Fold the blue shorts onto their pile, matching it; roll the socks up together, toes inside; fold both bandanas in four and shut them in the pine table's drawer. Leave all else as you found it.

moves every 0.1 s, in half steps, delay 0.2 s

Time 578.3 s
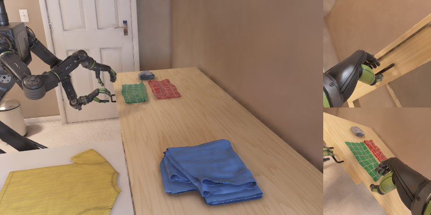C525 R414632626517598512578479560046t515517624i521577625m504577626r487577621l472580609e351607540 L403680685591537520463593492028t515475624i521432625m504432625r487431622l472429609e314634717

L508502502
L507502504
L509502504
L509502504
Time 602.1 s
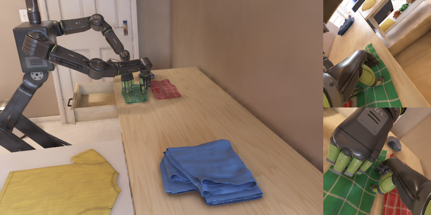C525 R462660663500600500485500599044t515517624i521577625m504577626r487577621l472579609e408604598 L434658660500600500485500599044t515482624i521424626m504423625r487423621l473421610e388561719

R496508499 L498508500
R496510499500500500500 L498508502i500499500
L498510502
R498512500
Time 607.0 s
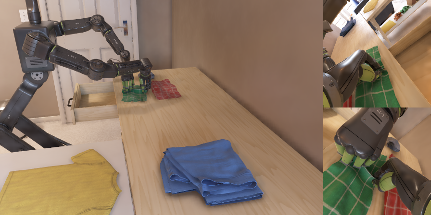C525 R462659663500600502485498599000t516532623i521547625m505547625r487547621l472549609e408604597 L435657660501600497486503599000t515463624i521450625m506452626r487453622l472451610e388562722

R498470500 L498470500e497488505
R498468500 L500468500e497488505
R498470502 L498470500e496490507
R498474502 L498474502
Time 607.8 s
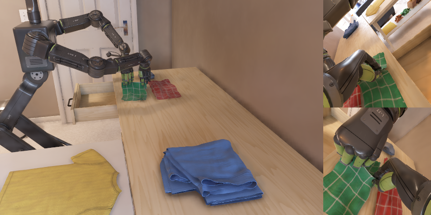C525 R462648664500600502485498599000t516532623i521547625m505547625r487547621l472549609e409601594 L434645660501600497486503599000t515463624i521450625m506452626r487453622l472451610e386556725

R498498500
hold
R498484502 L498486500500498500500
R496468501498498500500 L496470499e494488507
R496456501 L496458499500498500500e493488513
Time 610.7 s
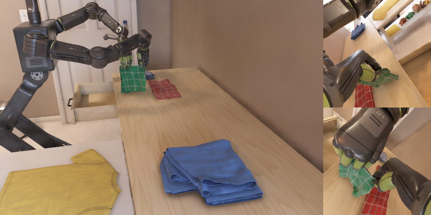C525 R461621665500600500480500598000t516533623i521547625m505547625r487547621l472549609e413588595 L434619659500600498480502598000t515463624i521450625m506452626r487453622l472451610e380544731

hold
hold
hold
hold
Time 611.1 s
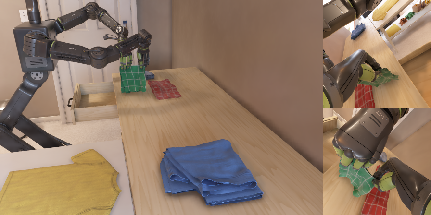C525 R461621665500600500480500598000t516533623i521547625m505547625r487547621l472549609e413588595 L434619659500600498480502598000t515463624i521450625m506452626r487453622l472451610e380544731

hold
hold
hold
hold
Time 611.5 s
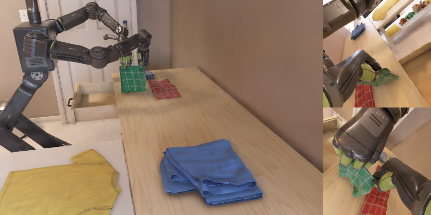C525 R461621665500600500480500598000t516533623i521547625m505547625r487547621l472549609e413588595 L434619659500600498480502598000t515463624i521450625m506452626r487453622l472451610e380544731

hold
R471496490 L473496492
R447494481 L448494483502498500500
R434494476500498500500 L435492476502498498500
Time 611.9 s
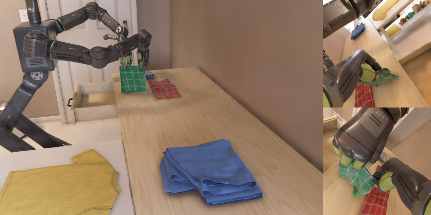C525 R461621664500600500480500598000t516533623i521547625m505547625r487547621l472549609e413588595 L433619659500600498480502598000t515463624i521450625m506452626r487453622l472451610e380544731

R434494476 L435494476
R435498478 L437496477
R439500479 L441498480502498500500
R439500479500498502500e487510456 L439498479
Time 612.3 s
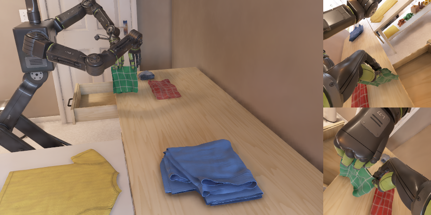C525 R447620659501600500479500598000t516533623i521547625m505547625r487547621l472549609e411594583 L420618654501600499479501598000t515463624i521450625m506452626r487453622l472451610e376536731

R439498479 L437498479
R437500479 L437498477
R437502479498500500500 L437502477
R437504479 L439504479
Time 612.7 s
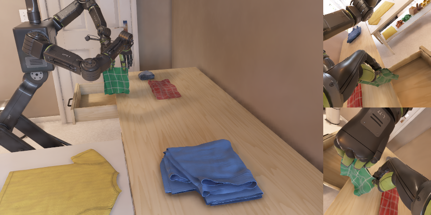C525 R434620655500600500478500598000t516533623i521547625m505547625r487547621l472549609e407597573 L407618650500600500478500598000t515463624i521450625m506452626r487453622l472451610e373528727

R439506479 L439504479
R439508479 L439506479
R439510479 L439510479
R444516482 L445518480
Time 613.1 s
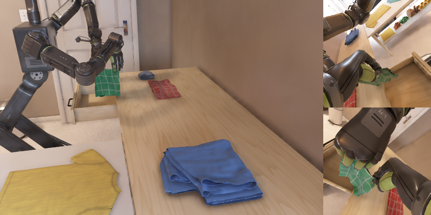C525 R421622650500600500478500598000t516533623i521547625m505547625r487547621l472549609e403600564 L394620645500600500478500598000t515463624i521450625m506452626r487453622l472451610e370521720

R452524486 L452524484
R459532489 L458530487
R465536491 L464534488
R469540492 L467542491
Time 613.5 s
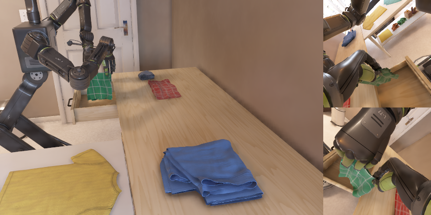C525 R410626646500600500478500598000t516533623i521547625m505547625r487547621l472549609e398603557 L383624641500600501478499598000t515463624i521450625m506452626r487453622l472451610e369517710

R473544492 L473544492e527530471
R481544494 L480544496
R490542498 L488542500
R494540499 L494540501e528540492
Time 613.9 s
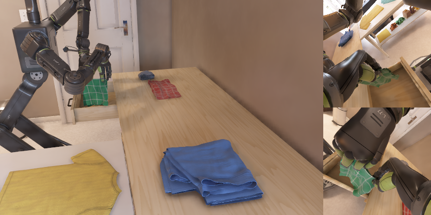C525 R404635644500600500478500598000t516533623i521547625m505547625r487547621l472549609e393607552 L377633638500600500478499598000t515463624i521450625m506452626r487453622l472451610e372520702

R496536501 L496538499e529542500
R496536501 L494538499e528544502
R496536501 L494538501e526544501
R496536499 L496536501e524544503
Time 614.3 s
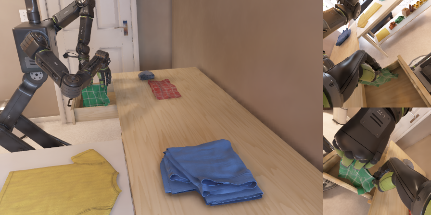C525 R403644643500600500478500598000t516533623i521547625m505547625r487547621l472549609e389610551 L376642638500600500478500598000t515463624i521450625m506452626r487453622l472451610e379529700

R498534500 L498534502e521542506
R498522500 L498522502
hold
hold
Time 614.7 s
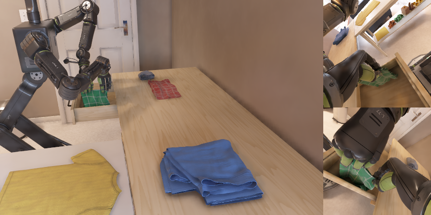C525 R403652643500600500478500598000t516533623i521547625m505547625r487547621l472549609e387613550 L376650638500600500478500598000t515463624i521450625m506452626r487453622l472451610e384538701

hold
hold
hold
hold
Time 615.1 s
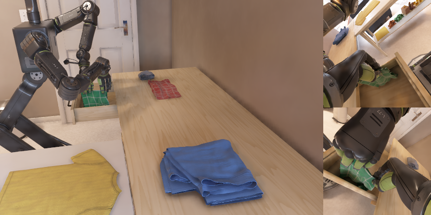C525 R403652643500600500478500598000t516533623i521547625m505547625r487547621l472549609e386613550 L376650638500600500478500598000t515463624i521450625m506452626r487453622l472451610e384539701

hold
hold
hold
hold
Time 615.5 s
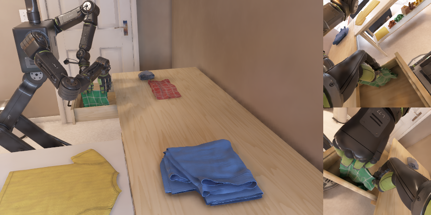C525 R403652643500600500478500598000t516533623i521547625m505547625r487547621l472549609e387613550 L376650638500600500478500598000t515463624i521450625m506452626r487453622l472451610e384539701

hold
hold
R495500515498500500500 L495500513496502497500
R494504527494500499500 L493504525495502497500e509524547
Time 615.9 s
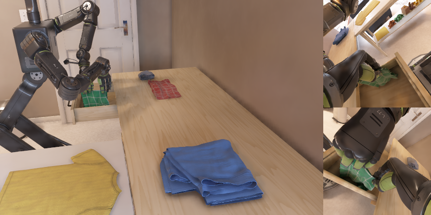C525 R403652643500600500478500598000t516533623i521547625m505547625r487547621l472549609e387613550 L376650638500600500478500598000t515463624i521450625m506452626r487453622l472451610e384539701

R493508533494500499500 L489508532494500499500e510532559
R493510531494500499500 L489510532494500499500e507536557
R492512529494500499500 L490512529496500499500e504538558
R492512527 L490512527496500499500e501538562
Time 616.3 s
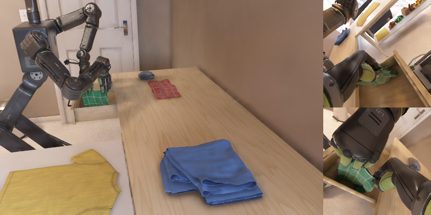C525 R402654648500600497478503598000t516533623i521547625m505547625r487547621l472549609e389615555 L375652643501600496478504598000t515463624i521450625m506452626r487453622l472451610e386543709

R492512527496500497500 L492512527494500499500e498540561
R492512527495500497500 L492514529e493542562
R492514529494500499500 L492516529496500499500e490546559
R492516527494500499500 L490516527494500499500e487544561
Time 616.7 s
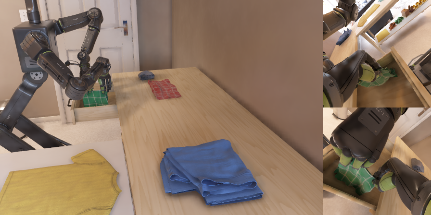C525 R401657654502600493478507597000t516533623i521547625m505547625r487547621l472549609e391617561 L374655648502600493479508597000t515463624i521450625m506452626r487453622l472451610e386552722

R495516525 L490518527e484544556
R493516525496500499500 L492518527496500499500e482540549
R493516525496500499500 L493518525496500499500
R493516523496500497500 L493518525496500499500
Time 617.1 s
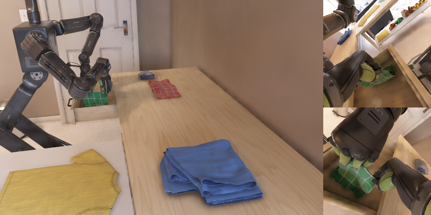C525 R400661659502599489478511597000t516533623i521547625m505547625r487547621l472549609e392620568 L372659654503599489479511597000t515463624i521450625m506452626r487453622l472451610e383561734

R493520523496500499500 L493520525496500499500
R493518523496500499500 L493520523496500499500
R493518523496500499500 L491520523496500499500
R493518523496500497500 L491518523496500499500
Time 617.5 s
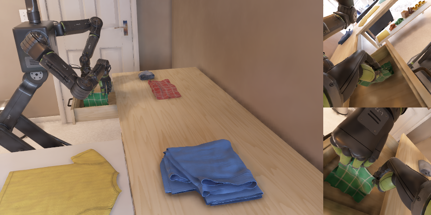C525 R398665664503599486478514597000t516533623i521547625m505547625r487547621l472549609e393622574 L371663659504599486479514597000t515463624i521450625m506452626r487453622l472451610e379568743

R495518523494500499500 L493518525496500499500
R495518523494500499500 L493520525494500499500
R495518523496500497500 L493520523494500499500
R493518523496500497500 L491520523496500499500
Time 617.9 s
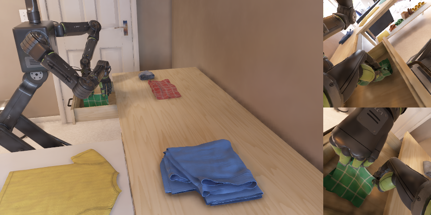C525 R397669669503598482478518596000t516533623i521547625m505547625r487547621l472549609e393624580 L370667664505598483479518596000t515463624i521450625m506452626r487453622l472451610e373574751

R494520521494500499500 L492518521496500499500
R494520521 L494518521494500499500
R496518522496500499500 L493520523494500499500
R494518521494500499500 L492520521494500499500
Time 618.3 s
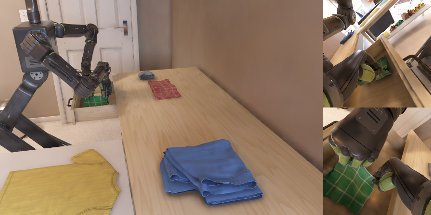C525 R396674674505598479479522595000t516533623i521547625m505547625r487547621l472549609e393625587 L369671669505598479479522595000t515463624i521450625m506452626r487453622l472451610e366581759

R494518521495500497500 L492520521494500501500
R496520522495500497500 L492520521494500501500
R496518520494500499500 L492518519494500499500
R496516518494500499500 L492516517
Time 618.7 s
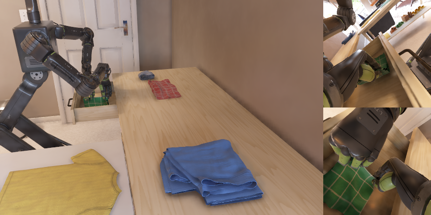C525 R395678679506597475479526594000t516533623i521547625m505547625r487547621l472549609e392626593 L368676673506597475479526594000t515463624i521450625m506452626r487453622l472451610e355588766

R497514516 L494516517496500499500
R497512514496500499500 L495514515496500499500
R495512513496500499500 L493514513494500499500
R497512516496500497500 L493514513494500499500
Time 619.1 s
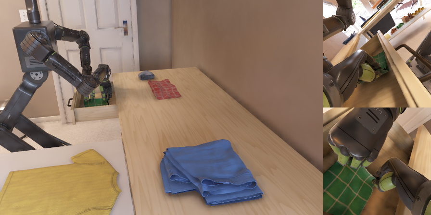C525 R394683683506595471479530593000t516533623i521547625m505547625r487547621l472549609e391627601 L367680678507595471480530593000t515463624i521450625m506452626r487453622l472451610e343595770

R497514516496500497500 L493514515494500499500
R497512514494500499500 L493512513494500499500
R496506507 L494508507
hold
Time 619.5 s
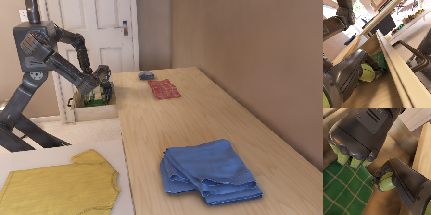C525 R393685687507594468480533592000t516533623i521548625m505547625r487547621l472549609e391627605 L367683681508594467481534592000t515463624i521450625m506452626r487453622l472451610e336599772

Lm499512493
hold
R500498498t503532486 Lt505465482
R502502500t502524491i498490495m500498497r500506501l499506501 L496500499500498502500t504475488i499511494m500503496r500494500l499495500
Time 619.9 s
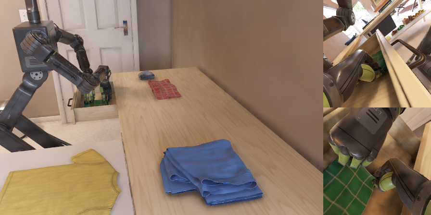C525 R393686687507594467480534592000t516533623i521548625m505547625r487547621l472549609e390627607 L367684682508594466481534592000t515463624i521449625m505452626r487453622l472451610e333601772

R503506505t500505499i500508500m499513500r499514501l498514501 L495502503t502497498i500494500m500490499r500487501l498485501
R501504504502500500500t499491501i500519501m499519501r500521500l500524500 L495502503504498503500t501513501i501484501m500477502r499479500l500482500
R499498504504500501500t499486502i501521500m500521500r500514500l501517499 L497498504t501518501i501482500m501482500r501485500l500486500
R498494502506500501500t499486502i500516500m500513500r501509499 L502492502504500501500i501485499m500487499r501492499l501494499
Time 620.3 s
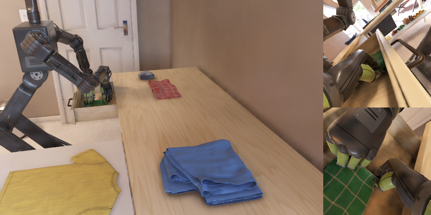C525 R394687688507594467480534592002t516537622i521553625m504554625r487556622l471558610e390627607 L366685683507594467480534592000t515460623i520445625m504445625r487444622l471441610e332601772

R498494502t500494501i500506500r501505500l501503499 L500492502506500501500t500507500i500494499m500496498r501495499l501494499
Rt500499500m500501500 Lt500501500m500499500
R498496500502500500500
hold
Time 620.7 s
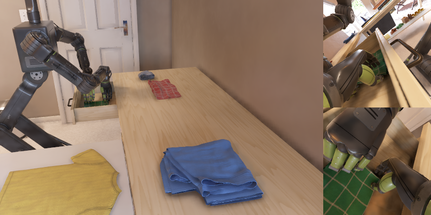C525 R394687689507595469479531593034t515522625i521571626m504571625r488570622l472572609e390628607 L366684683506595470479531593034t515478624i521429625m504429625r488431621l472429609e334599772

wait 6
R500498498 L499498496
R501498496
hold
R498498498
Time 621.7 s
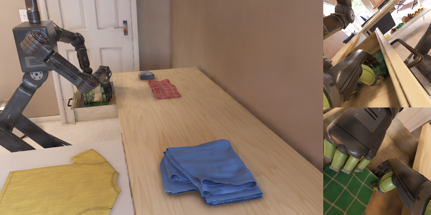C525 R394686689507595470479531593033t515523624i521571626m504571625r488571622l472573609e390628607 L366684683506595470479531593033t515477624i521429625m504429625r488429621l473427609e335598772

hold
hold
L498498498e487508501
Le477514501
L498498498e475516501
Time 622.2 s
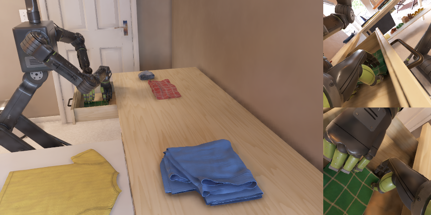C525 R394686689507595470479531593033t515523624i521571626m504571625r488571622l472573609e390628606 L366684683506595470479531593033t515477624i521429625m504429625r488429621l473427609e335598772

Le475516501
Le473518501
Le470520498
Le468520497
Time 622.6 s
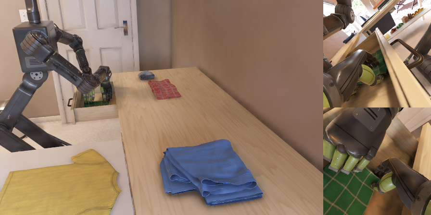C525 R394686689507595470479531593033t515523624i521571626m504571625r488571622l472573609e390628606 L366684683506595470479531593033t515477624i521429625m504429625r488429621l473427609e331601772

L499498496e466524495
Le466524495
Le465524493
L498498498498500500500e463526490
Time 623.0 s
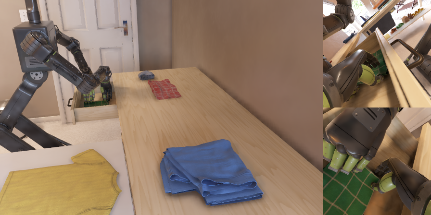C525 R394686689507595470479531593033t515523624i521571626m504571625r488571622l472573609e390628606 L366684683506595470479530593033t515477624i521429625m504429625r488429621l473427609e324606772

Le464526488
Le464526486
L499498496e462528484
Le463530482
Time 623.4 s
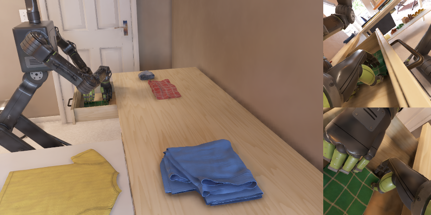C525 R394686689507595470479531593033t515523624i521571626m504571625r488571622l472573609e390628606 L366684683506595470479531593033t515477624i521429625m504429625r488429621l473427609e316611770

Le461530480
L498496498e460532475
Le461532471
Le460534467
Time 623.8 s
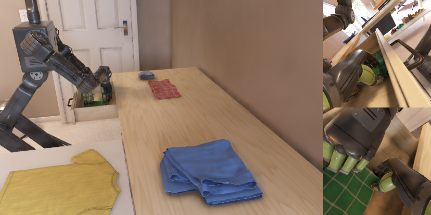C525 R394686689507595470479531593033t515523624i521571626m504571625r488571622l472573609e390628606 L366684683507595470479531593033t515477624i521429625m504429625r488429621l473427609e309618766

L499498496e461536461
R498494500 L498494498502500500500e470528469
R495484503504500501500 L498484502504500501500e486508489
R495476505508500502500 L499476504506500501500
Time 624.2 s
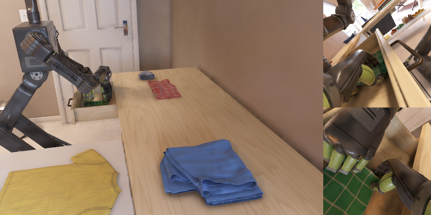C525 R394686689507595470479531593033t515523624i521571626m504571625r488571622l472573609e390628606 L366684683507595470479531593033t515477624i521429625m504429625r488429621l473427609e300625759

R497474504506500499500 L499474506508500502500
R498472502506500499500 L499474504506500501500
R500472502506500501500 L500474502506500499500
R500470500508500502500 L502468500508500500500
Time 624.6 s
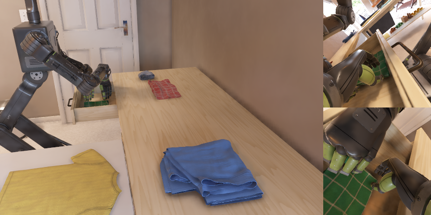C525 R393682690506596474479527594033t515523624i521571626m504571625r488571622l472573609e390627606 L365679684506596474479526594033t515477624i521429625m504429625r488429621l473427609e299625758

R500460500512500502500 L502460500512500502500
R500454500516500503500 L502454500516500503500
R502450500516500503500 L504450501516500503500
R502450500516500503500 L504450501515500505500
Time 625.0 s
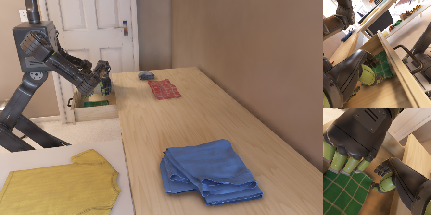C525 R393674691505598481479519596033t515523624i521571626m504571625r488571622l472573609e392627603 L366672685505598481478519596033t515477624i521429625m504429625r488429621l473427609e300623761

R502450500514500503500 L504450499514500503500
R502462498510500502500 L505460497510500502500
R500480498 L502478498506500501500
R500494498
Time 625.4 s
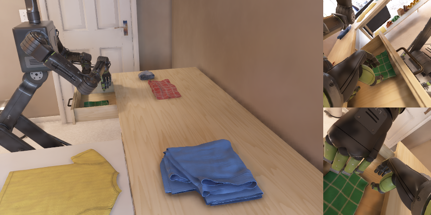C525 R394664692503600492479508597033t515523624i521571626m504571625r488571622l472573609e393626599 L366662686503600492478509597033t515477624i521429625m504429625r488429621l473427609e306622762

hold
hold
R506468489506502501500t500506500i500494500m500495500r500495500l500495500 L504472503500498500500t500495500i500504500m500505500r500504500l500505500
R515438477509504504500 L512446509502496500500
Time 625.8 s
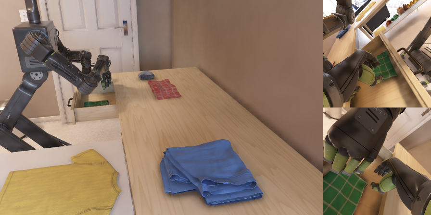C525 R394663692502600493479508597033t515523624i521571626m504571625r488571622l472573609e393625598 L367661686502600493478507597033t515477624i521429625m504429625r488429621l473427609e307622762

R528432465509506504500t500505500i500493500m500495500r500494500l500495500 L522438511502494502500t500495500i500504500m500505500r500504500l500505500
R538444457510508502500t500505500i500494500m500495500r500494500l500495500 L531446510502492502500t500496500i500504500m500505500r500504500l500505500
R549456453508512502500t500504500i500494500m500495500r500494500l500495500 L540458512500488500500t500496500i500504500m500505500r500504500l500505500
R557468453506514501500t500504500i500493500m500495500r500494500l500495500 L550466513500486500500t500496500i500504500m500505500r500504500l500505500
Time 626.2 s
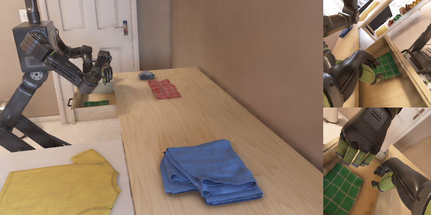C525 R398652687500600499482501598021t515529624i521564626m504565625r488565622l472567609e396623593 L370651689501600494474506596023t515472624i521434625m504435625r488433621l473433609e311620764

R561476453504514501500t500504500i500493500m500495500r500494500l500495500 L554474513500486500500t500496500i500504500m500505500r500504500l500505500
R563482454502514500500t500504500i500493500m500495500r500494500l500495500 L558478514500486500500t499496500i500504500m500505500r500504500l500505500
R565484454502512500500t500505500i500494499m500495500r500494500l501495500 L561482513500488500500t499496500i500504500m500506500r500504500l500505500
R567486455502510498500t500505500m500495500r500495500l501495500 L563484513500488498500t500496500i500504500m500506500r500504500l500505500
